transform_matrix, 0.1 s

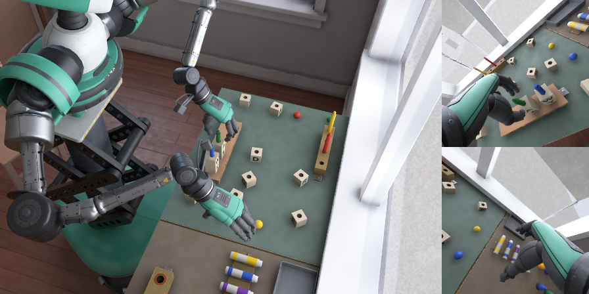R 563 -268 176, 0 -1 -100, 100 0 0, 96, tips 15 -12 123, 21 106 124, 4 106 125, -13 107 122, -28 104 102. L 437 42 123, -1 1 -100, -100 0 1, 41, tips 15 -18 124, 24 -75 125, 7 -75 126, -10 -40 64, -22 -39 59. Base. Camera 708 -805 1157, -19 60 -78, 95 31 1
right matrix: -0.002 1.000 0.000 0.563 1.000 0.002 -0.013 -0.268 -0.013 0.000 -1.000 0.176; gripper: 0.096; thumb: 0.015 -0.012 0.123; index: 0.021 0.106 0.124; middle: 0.004 0.106 0.125; ring: -0.013 0.107 0.122; little: -0.028 0.104 0.102
left matrix: 0.002 -1.000 -0.009 0.437 -1.000 -0.002 0.007 0.042 -0.007 0.009 -1.000 0.123; gripper: 0.041; thumb: 0.015 -0.018 0.124; index: 0.024 -0.075 0.125; middle: 0.007 -0.075 0.126; ring: -0.010 -0.040 0.064; little: -0.022 -0.039 0.059
base: 0.000 0.000 0.000

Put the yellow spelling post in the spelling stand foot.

right matrix: -0.003 1.000 0.000 0.563 1.000 0.003 -0.013 -0.268 -0.013 0.000 -1.000 0.175
left matrix: 0.001 -1.000 -0.011 0.441 -1.000 -0.001 0.008 0.045 -0.008 0.011 -1.000 0.153; gripper: 0.031; thumb: 0.015 -0.023 0.124; index: 0.024 -0.070 0.125; middle: 0.007 -0.069 0.126; ring: -0.010 -0.040 0.066; little: -0.021 -0.040 0.059
